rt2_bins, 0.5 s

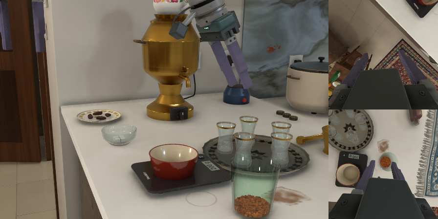R 388 -424 273, 26 -35 -90, -66 -74 10, 42. L 241 -1 339, 0 0 -100, 0 -100 0, 80. Camera -350 -593 419, 88 40 -27, 41 -91 1

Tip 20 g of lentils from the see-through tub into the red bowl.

0 136 121 128 126 123 119 121 128 128 128 128 128 128 0
